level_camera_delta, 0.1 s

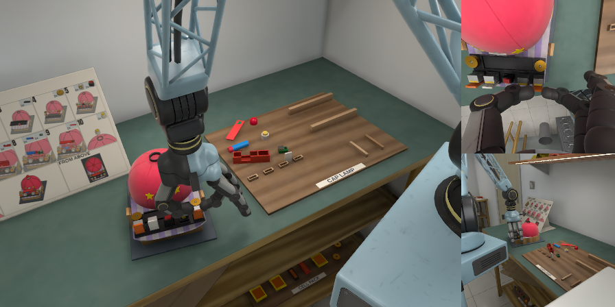R -105 570 502, 0 100 1, 96 0 27, 11, tips 0 -19 158, 30 96 176, 0 16 160, -30 96 176. Camera 656, -4 64 77, 100 6 0

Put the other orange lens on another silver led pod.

R500500501500500500489t500511494i500500500m500483491r500500500
